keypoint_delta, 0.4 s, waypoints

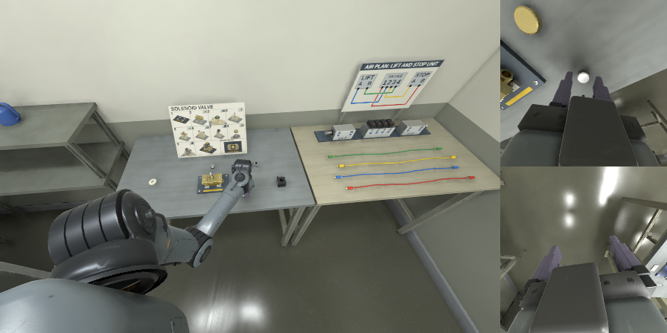R 341 636 -423, 0 100 0, 41 0 -91, 94. L -31 845 498, 0 100 0, 77 0 -63, 41. Base. Head 66 52. Camera 878, 0 78 62, 100 0 0

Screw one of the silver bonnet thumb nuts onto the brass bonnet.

R500500500 L501515500500501500500501501 B500500500
